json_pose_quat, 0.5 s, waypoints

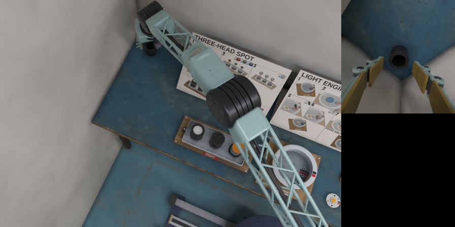R 970 -662 85, 17 -22 -96, 79 61 0, 80. Base. Camera 571 40 1412, 12 -30 -95, -92 -40 1
{"arm": {"position": [0.970, -0.662, 0.085], "rotation": [0.124, 0.436, 0.889, -0.061], "gripper": 0.080}, "base": [0.000, 0.000, 0.000]}

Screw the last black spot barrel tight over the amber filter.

{"arm": {"position": [0.970, -0.661, 0.058], "rotation": [0.125, 0.437, 0.889, -0.061]}}
